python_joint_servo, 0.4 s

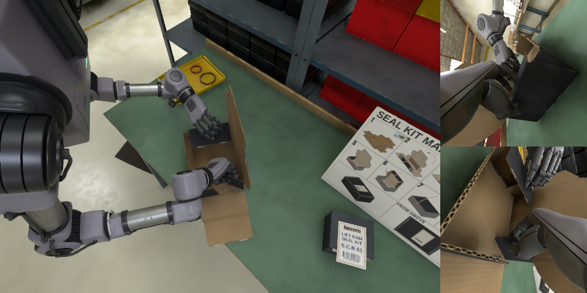R joints -27 -2 109 -148 44 89, 344 -105 50, 47 -21 -86, 44 90 2, 0, tips 14 42 122, 21 54 126, 5 52 125, -11 50 121, -28 47 109. L joints -21 10 96 -99 60 43, 343 95 81, 60 -33 -73, 15 94 -31, 45, tips 15 -26 123, 25 -93 125, 5 -78 125, -13 -74 122, -34 -75 110. Torso joints 617. Base. Camera 275 -452 841, 8 52 -85, 96 -26 -6
right.servo_j([-0.470, -0.029, 1.910, -2.588, 0.770, 1.549])
right.gripper.move(0.000)
right.move_thumb(0.014, 0.042, 0.122)
right.move_index(0.021, 0.054, 0.126)
right.move_middle(0.005, 0.052, 0.125)
right.move_ring(-0.011, 0.050, 0.121)
right.move_little(-0.028, 0.047, 0.109)
left.servo_j([-0.365, 0.170, 1.676, -1.732, 1.055, 0.756])
left.gripper.move(0.045)
left.move_thumb(0.015, -0.026, 0.123)
left.move_index(0.025, -0.093, 0.125)
left.move_middle(0.005, -0.078, 0.125)
left.move_ring(-0.013, -0.074, 0.122)
left.move_little(-0.034, -0.075, 0.110)
torso.move(0.617)
base.move(0.000, 0.000, 0.000)

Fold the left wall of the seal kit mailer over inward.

right.servo_j([-0.469, -0.029, 1.909, -2.590, 0.772, 1.549])
right.move_thumb(0.020, 0.077, 0.102)
right.move_index(0.019, 0.032, 0.113)
right.move_middle(0.005, 0.041, 0.119)
right.move_ring(-0.011, 0.047, 0.119)
right.move_little(-0.028, 0.048, 0.109)
left.servo_j([-0.361, 0.162, 1.695, -1.802, 1.050, 0.788])
left.gripper.move(0.022)
left.move_thumb(0.016, -0.041, 0.119)
left.move_index(0.022, -0.064, 0.123)
left.move_middle(0.005, -0.072, 0.124)
left.move_ring(-0.013, -0.071, 0.122)
left.move_little(-0.033, -0.072, 0.110)
